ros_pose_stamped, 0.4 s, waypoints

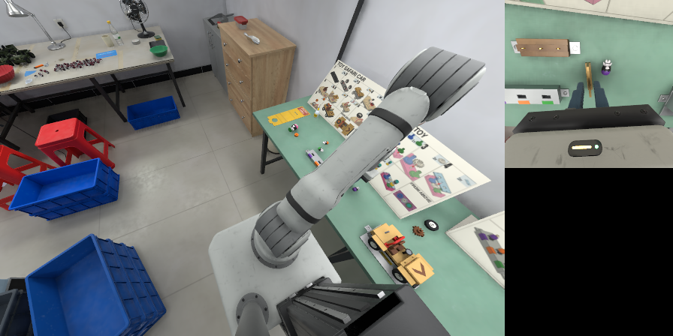R 154 -479 59, 0 -1 -100, -100 -9 0, 19. Base. Camera -12 120 757, 51 -24 -83, -42 -91 0
pose: {position: {x: 0.1542, y: -0.4793, z: 0.0591}, orientation: {x: 0.739, y: -0.673, z: 0.002, w: 0.002}}
gripper: {position: 0.0185}
base: {forward: 0.0000, left: 0.0000, turn_left: 0.000}

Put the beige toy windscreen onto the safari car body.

pose: {position: {x: 0.1534, y: -0.4808, z: 0.0412}, orientation: {x: 0.739, y: -0.673, z: 0.003, w: 0.002}}
base: {forward: 0.0002, left: 0.0000, turn_left: 0.000}
